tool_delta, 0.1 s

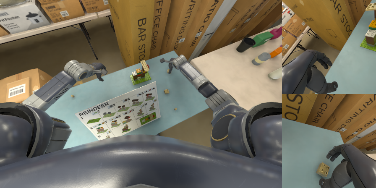R 241 684 531, 0 100 0, 21 0 98, 58, tips 15 10 125, 23 83 126, 6 83 125, -10 40 66, -22 39 60. L -251 564 381, 1 100 0, -7 0 -100, 44, tips 15 -17 124, 23 -76 126, 6 -76 125, -10 -41 66, -22 -39 60. Base. Head 0 66. Camera 1507, 0 91 40, 100 0 0

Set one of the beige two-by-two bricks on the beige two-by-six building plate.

R500502516499501500491t500505500i500496500m500495500r500499500l501500499 L500500500500500500501t500501500i500500500m500500500r500500500l500500500 B500500500
